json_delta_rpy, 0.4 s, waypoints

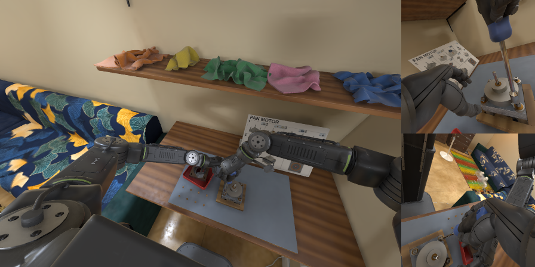R 402 1 249, 1 -6 -100, -55 83 -5, 22, tips 13 20 104, 21 54 106, 6 55 105, -9 36 47, -18 35 43. L 478 29 138, -4 -46 -89, -63 70 -33, 49, tips 13 -8 104, 20 -70 106, 5 -70 105, -8 -34 55, -18 -33 50. Base. Camera 131 26 754, 66 23 -71, 33 -94 0

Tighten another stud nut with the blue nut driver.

{"right": {"position": {"x": -0.9, "y": 1.8, "z": -3.7}, "rotation": {"roll": 0.3, "pitch": 0.8, "yaw": 14.3}, "grip": 0.08, "thumb": {"thumb_x": 0.6, "thumb_y": 10.3, "thumb_z": -2.5}, "index": {"index_x": -1.6, "index_y": -8.0, "index_z": -2.3}, "middle": {"middle_x": 0.2, "middle_y": -4.1, "middle_z": -1.7}, "ring": {"ring_x": 0.0, "ring_y": -0.2, "ring_z": -0.1}, "little": {"little_x": 0.3, "little_y": 0.0, "little_z": 0.0}}, "left": {"position": {"x": -0.2, "y": 0.8, "z": -0.1}, "thumb": {"thumb_x": 0.0, "thumb_y": -0.1, "thumb_z": 0.0}, "index": {"index_x": 0.0, "index_y": -0.2, "index_z": 0.0}, "middle": {"middle_x": 0.0, "middle_y": -0.2, "middle_z": 0.0}, "ring": {"ring_x": 0.0, "ring_y": 0.1, "ring_z": -0.3}, "little": {"little_x": 0.1, "little_y": 0.0, "little_z": 0.1}}}
